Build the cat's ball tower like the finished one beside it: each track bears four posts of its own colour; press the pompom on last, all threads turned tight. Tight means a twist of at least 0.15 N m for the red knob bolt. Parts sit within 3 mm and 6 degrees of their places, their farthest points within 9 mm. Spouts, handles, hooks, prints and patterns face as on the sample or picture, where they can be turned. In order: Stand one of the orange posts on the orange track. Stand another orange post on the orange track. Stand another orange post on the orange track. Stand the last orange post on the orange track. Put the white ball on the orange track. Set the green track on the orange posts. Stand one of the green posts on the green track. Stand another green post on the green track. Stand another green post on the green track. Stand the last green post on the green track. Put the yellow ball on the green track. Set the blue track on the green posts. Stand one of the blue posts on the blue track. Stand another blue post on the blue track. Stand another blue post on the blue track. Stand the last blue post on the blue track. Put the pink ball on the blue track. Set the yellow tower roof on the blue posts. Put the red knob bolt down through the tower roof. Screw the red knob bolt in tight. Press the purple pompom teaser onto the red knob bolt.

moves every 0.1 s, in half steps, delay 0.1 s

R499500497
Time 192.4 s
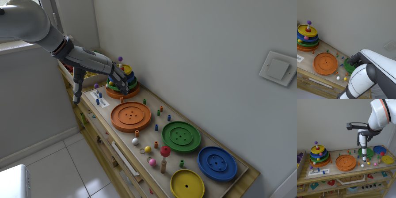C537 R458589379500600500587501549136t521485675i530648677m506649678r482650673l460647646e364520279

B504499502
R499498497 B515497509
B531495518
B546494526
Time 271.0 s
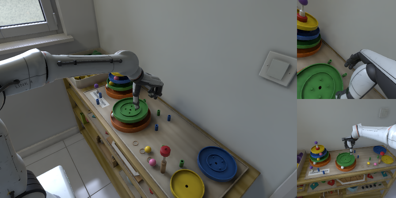C537 R505630422500600499568500573087t522511677i533618678m508622678r486557594l470555585e417546321

R580520507t500510500i500488500m500488500
R542554518503500499500t500510500i500488500m500488500
R511568522t500509500i500488500m501488500
R496562516t500510500i500488500m501488500
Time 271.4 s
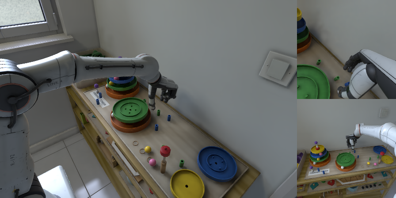C537 R517640426499600499567501574058t522524677i533602678m509605678r486557594l470555585e426549329

R491538509t500510500i500488500m500488500
Rt500510500i500489500m500488500
R496500498t500510500i500495500m500490500
Rt500511500i500497500m500495500
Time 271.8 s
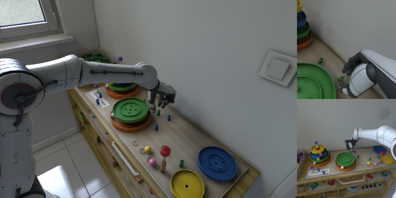C537 R516645427500600500568500574031t522537677i533588678m509590678r486557594l470555585e427550330

R498500499t500501500i500498500m500499500
Rt500505498i500495499m500496499r500500497l500500498
Rt500504500i501500500m500499500r500500499l501500500
R498498499t500506499i500499499m500498499l501500500
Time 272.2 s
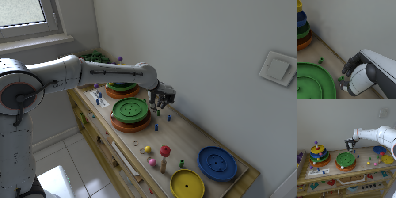C537 R516645427500600500568500574021t522543676i533585678m509586677r486557593l470555584e427550330

Rt500499501i500502501m500501501r500500501
Rt499500500i499500500m499500500
Rt500507498i499497499m500497499r500501498l500500498
Rt500501500i500501500m500501500r500500501l500500501
R498500499r500500501l500500501
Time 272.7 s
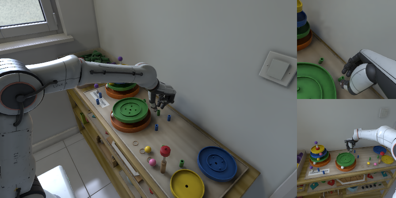C537 R516645427500600500568500574014t522549675i533584677m509585677r486557592l470556583e427550330

R500514500m500502501
R502528501
R503532499
R501524498
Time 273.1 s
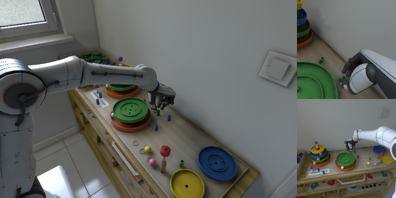C537 R516649428500600500567500574020t521546676i533587678m509587678r486557594l470555585e428551332

R499512497
hold
hold
hold
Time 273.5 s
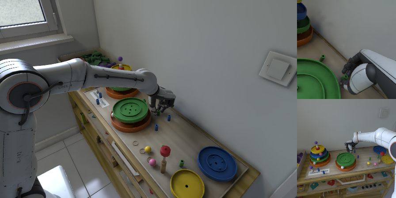C537 R516652428500600500568500574020t521546676i533587678m509587678r486557594l470555585e429551332

hold
hold
R499496497
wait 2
R499498497
hold
Rt500504500i500495500m500495500
hold
Rt500504500i500495500m500495500
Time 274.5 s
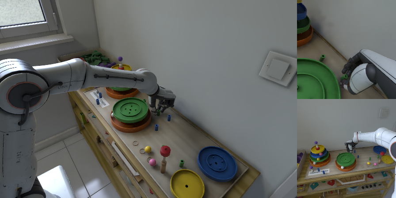C537 R516652428500600500568500574015t522548676i533585678m509584678r486557594l470555585e429551332

Rt500503500i500495500m500495500
Rt500503500i500495500m500494500
Rt500499500i500494500m500499500
Rt500503499i500498499m500498499
